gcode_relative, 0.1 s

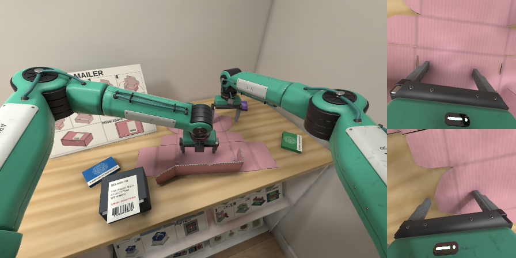R 778 -104 22, -2 2 -100, -14 99 2, 110. L 570 15 17, 31 2 -95, 6 -100 0, 110. Base. Camera 139 6 487, 76 5 -64, 7 -100 0

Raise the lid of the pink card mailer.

T1 G91 G1 X-0.1 Y0.2 Z-3.1
T2 G91 G1 X0.0 Y0.0 Z0.0 A0.0 B0.0 C0.0 S110.0
